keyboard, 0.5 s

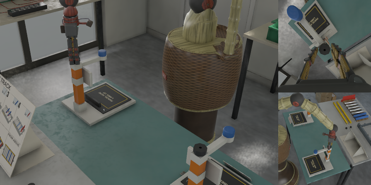R -290 733 1417, 0 100 0, 10 0 -99, 53. Base. Camera 1050, 1 55 84, 100 -1 0

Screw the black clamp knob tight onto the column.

> q54
